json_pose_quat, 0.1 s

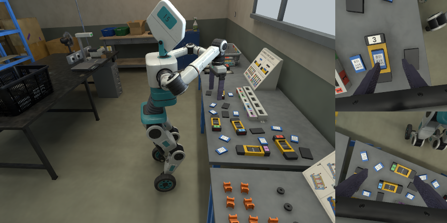R 309 -403 1118, 0 0 -100, 0 100 0, 128. L 528 114 894, 1 0 -100, -93 36 -1, 61. Base. Camera -48 -1309 1595, 7 85 -53, 99 -12 -6
{"right": {"position": [0.309, -0.403, 1.118], "rotation": [0.001, 0.000, -1.000, 0.000], "gripper": 0.128}, "left": {"position": [0.528, 0.114, 0.894], "rotation": [0.003, -0.566, 0.825, -0.002], "gripper": 0.061}, "base": [0.000, 0.000, 0.000]}

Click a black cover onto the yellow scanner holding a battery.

{"right": {"rotation": [0.001, 0.000, -1.000, 0.001]}, "left": {"position": [0.488, 0.140, 0.888], "rotation": [-0.003, -0.558, 0.830, 0.001], "gripper": 0.068}}
